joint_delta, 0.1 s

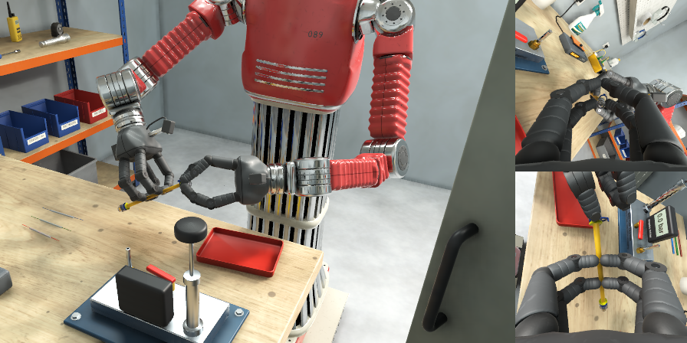R joints 53 25 -45 82 66 -67 26, 654 -67 88, 36 57 -74, 89 2 45, 0, tips 18 -10 127, 18 7 127, -18 8 127, -18 -8 127. L joints 29 12 -21 85 -93 43 -94, 638 -2 136, 51 -86 -5, -44 -30 85, 0, tips 18 6 146, 18 -7 146, -18 -13 146, -18 13 146. Torso joints 510. Camera 1240 379 537, -82 -33 -46, -40 92 5

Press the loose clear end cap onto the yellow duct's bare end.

R500500500500499500500499t500507496i500485488m500485491r500516489 L506518472537415481586500t500498499i500503498m500506498r500495498
